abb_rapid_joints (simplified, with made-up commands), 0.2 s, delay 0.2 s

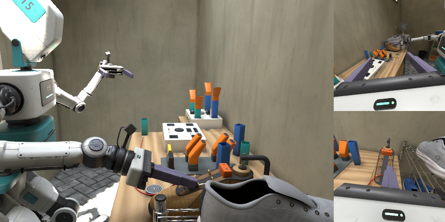R joints 14 82 -22 99 -153 23 58, 617 -536 110, 93 -12 -33, -13 -99 0, 0. L joints 33 50 18 101 -58 89 -31, 439 273 323, 32 -94 -15, -94 -33 7, 128. Torso joints 215. Base. Camera 445 -1091 431, 18 96 -22, 98 -18 1
T_ROB_R: MoveAbsJ [13.7,81.7,-21.5,99.1,-152.7,23.3,58.1], v10, fine, tool0;
T_ROB_R: g_MoveTo 0.0;
T_ROB_L: MoveAbsJ [33.2,50.2,18.3,100.9,-57.8,89.2,-30.9], v10, fine, tool0;
T_ROB_L: g_MoveTo 128.0;
Set_torso [214.5];
Set_base [0.0,0.0,0.0];

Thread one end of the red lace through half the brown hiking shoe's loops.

T_ROB_R: MoveAbsJ [14.0,81.0,-21.3,99.2,-153.3,24.2,58.0], v20, fine, tool0;
T_ROB_R: g_MoveTo 15.0;
Set_base [0.1,0.0,0.0];
